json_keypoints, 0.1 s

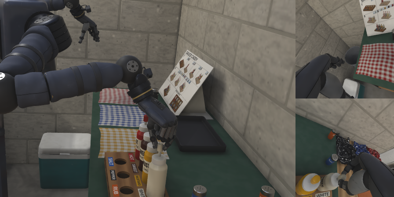R 261 -600 199, -2 -2 -100, 62 -78 0, 2, tips 15 35 124, 16 60 125, 7 45 63, -10 43 56, -22 42 51. L 430 375 302, 0 0 -100, -94 -34 0, 96, tips 15 12 123, 21 -106 124, 4 -106 125, -13 -107 122, -28 -104 102. Base. Camera -205 -1251 605, 51 80 -33, 86 -51 9
{"right": {"points": [263.6, -597.1, 318.6, 253.8, -590.8, 198.7, 267.8, -608.3, 198.7], "thumb": [15.5, 34.8, 124.1], "index": [15.9, 59.6, 125.1], "middle": [6.6, 44.8, 62.5], "ring": [-10.3, 42.9, 55.7], "little": [-21.9, 41.7, 50.9]}, "left": {"points": [429.4, 375.8, 422.2, 374.9, 355.8, 302.2, 484.1, 395.0, 302.2], "thumb": [15.1, 12.0, 123.1], "index": [21.1, -105.7, 124.2], "middle": [4.0, -106.2, 125.3], "ring": [-12.5, -106.9, 121.5], "little": [-28.1, -104.4, 102.2]}, "base": [0.0, 0.0, 0.000]}

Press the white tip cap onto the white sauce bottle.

{"right": {"points": [263.7, -597.0, 315.5, 254.6, -591.7, 195.6, 267.1, -607.4, 195.6], "thumb": [17.9, 51.7, 118.1], "index": [18.5, 43.5, 119.1], "middle": [6.6, 44.8, 62.4], "ring": [-10.6, 42.4, 56.3], "little": [-21.1, 40.8, 51.6]}, "left": {"points": [429.4, 375.8, 422.0, 375.0, 355.8, 302.0, 484.2, 395.0, 302.0]}}
